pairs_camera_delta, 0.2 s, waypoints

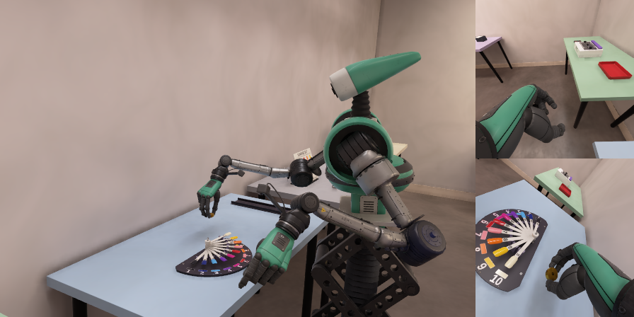R -111 224 1668, -3 98 20, -59 14 -80, 21, tips 14 27 124, 23 64 125, 6 62 125, -10 42 58, -22 41 52. L 17 274 942, -56 78 29, 22 -21 95, 21, tips 15 -22 124, 15 -72 125, 7 -44 74, -9 -40 66, -21 -39 60. Base. Camera 677, 4 -98 -20

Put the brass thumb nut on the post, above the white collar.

R: position x=-3 y=+14 z=-69 rotation rx=+0.6 ry=-15.2 rz=-3.1 grip=-14 thumb thumb_x=+0 thumb_y=+7 thumb_z=-2 index index_x=+0 index_y=-2 index_z=+0 middle middle_x=+0 middle_y=-4 middle_z=-1 ring ring_x=+0 ring_y=+0 ring_z=+0 little little_x=+1 little_y=-1 little_z=+1 | L: position x=-1 y=+1 z=+0 grip=+1 thumb thumb_x=+0 thumb_y=+0 thumb_z=+0 middle middle_x=+0 middle_y=+0 middle_z=+0 ring ring_x=+0 ring_y=+0 ring_z=+0 little little_x=+0 little_y=+0 little_z=+0 | base forward=+0 left=+0 turn_left=+0.0
